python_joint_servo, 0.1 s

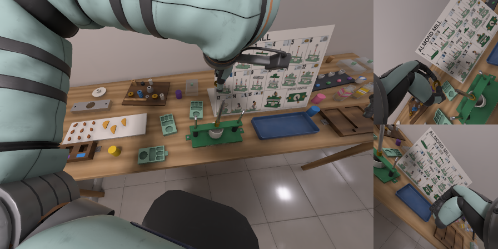R joints 103 109 -74 128 120 -70 42, 442 -298 232, -2 -1 -100, 92 39 -2, 0, tips 18 37 68, 14 41 104, 5 37 62. L joints 121 49 -76 118 117 -116 140, 456 31 240, 1 1 -100, -99 -13 -1, 10, tips 14 -24 90, 15 -54 92, 6 -38 53. Torso joints 184. Base. Head 17 46. Camera 172 22 469, 51 21 -84, 29 -96 -6
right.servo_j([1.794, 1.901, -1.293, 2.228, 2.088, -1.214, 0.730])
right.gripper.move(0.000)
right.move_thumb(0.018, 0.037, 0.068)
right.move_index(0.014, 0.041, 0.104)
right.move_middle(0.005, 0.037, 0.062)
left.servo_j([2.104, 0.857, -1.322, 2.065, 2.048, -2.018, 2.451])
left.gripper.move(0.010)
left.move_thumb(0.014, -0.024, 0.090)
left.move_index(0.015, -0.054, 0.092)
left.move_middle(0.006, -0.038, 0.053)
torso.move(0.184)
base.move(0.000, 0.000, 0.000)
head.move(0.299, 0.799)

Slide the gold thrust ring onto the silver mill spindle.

right.servo_j([1.795, 1.898, -1.293, 2.228, 2.086, -1.215, 0.733])
right.move_thumb(0.019, 0.038, 0.068)
left.servo_j([2.151, 0.804, -1.339, 2.045, 2.086, -2.016, 2.498])
left.gripper.move(0.000)
left.move_thumb(0.014, -0.027, 0.089)
left.move_index(0.016, -0.049, 0.090)
